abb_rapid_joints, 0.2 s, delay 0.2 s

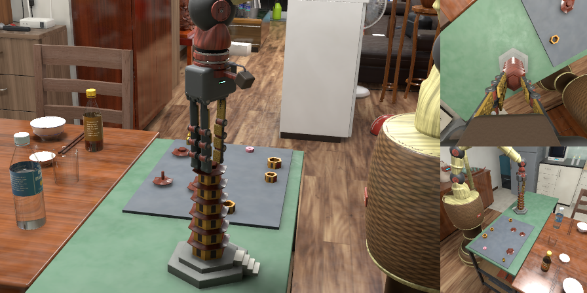R joints -34 17 28 84 0 51 64, 532 338 243, 0 0 -100, -49 -87 0, 35. Torso joints 227. Base. Camera 337 1301 649, 17 -92 -37, -98 -19 2
MoveAbsJ [-33.9,16.8,27.8,84.3,0.0,50.8,63.6], vmax, fine, tool0;
g_MoveTo 35.4;
Set_torso [226.6];
Set_base [0.0,0.0,0.0];

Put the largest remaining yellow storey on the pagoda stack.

MoveAbsJ [-33.0,14.7,27.5,85.6,0.4,51.8,62.9], vmax, fine, tool0;
